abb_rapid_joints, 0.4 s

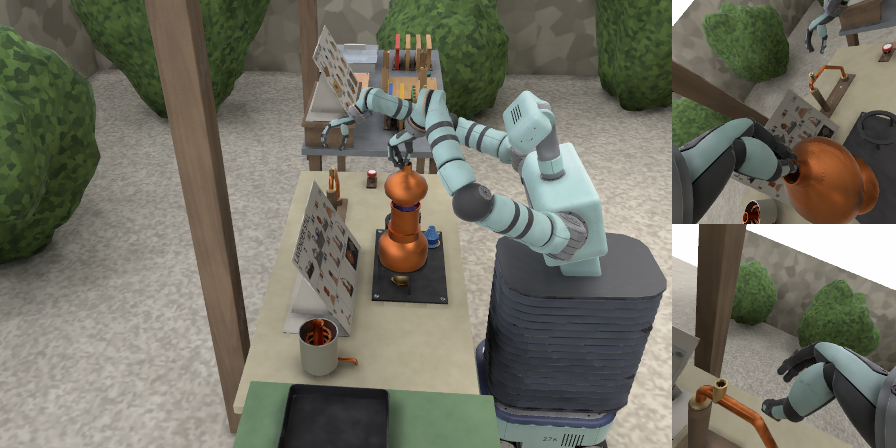R joints 94 61 -38 62 99 -75 50, 766 -281 1000, 17 41 -89, 98 -8 15, 35, tips 13 15 104, 18 64 105, 4 63 105. L joints 133 52 -62 86 138 -123 94, 538 54 1124, -15 2 -99, -95 26 15, 0, tips 13 -35 104, 18 -43 106, 3 -44 105. Torso joints 105. Base. Camera 572 1501 1922, 9 -82 -57, -100 -9 -2
T_ROB_R: MoveAbsJ [93.7,61.0,-38.0,61.7,98.8,-75.3,50.4], vmax, fine, tool0;
T_ROB_R: g_MoveTo 35.4;
T_ROB_R: Set_thumb [12.6,15.3,104.3];
T_ROB_R: Set_index [18.1,63.7,104.8];
T_ROB_R: Set_middle [3.8,63.0,105.2];
T_ROB_L: MoveAbsJ [132.9,52.3,-61.6,85.7,138.1,-123.2,94.5], vmax, fine, tool0;
T_ROB_L: g_MoveTo 0.0;
T_ROB_L: Set_thumb [12.7,-34.8,104.4];
T_ROB_L: Set_index [18.2,-43.2,105.8];
T_ROB_L: Set_middle [3.2,-44.1,105.2];
Set_torso [105.0];
Set_base [0.0,0.0,0.0];

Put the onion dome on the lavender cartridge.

T_ROB_R: MoveAbsJ [93.6,61.0,-38.0,61.8,98.8,-75.3,50.5], vmax, fine, tool0;
T_ROB_R: g_MoveTo 35.5;
T_ROB_R: Set_thumb [12.6,15.3,104.0];
T_ROB_R: Set_index [18.0,63.7,104.8];
T_ROB_R: Set_middle [4.1,62.7,105.2];
T_ROB_L: MoveAbsJ [132.0,52.8,-61.6,87.7,137.3,-122.2,95.0], vmax, fine, tool0;
T_ROB_L: Set_thumb [21.3,-63.5,88.5];
T_ROB_L: Set_index [15.4,-21.8,94.7];
T_ROB_L: Set_middle [3.9,-38.3,102.0];
Set_base [0.0,0.1,0.0];
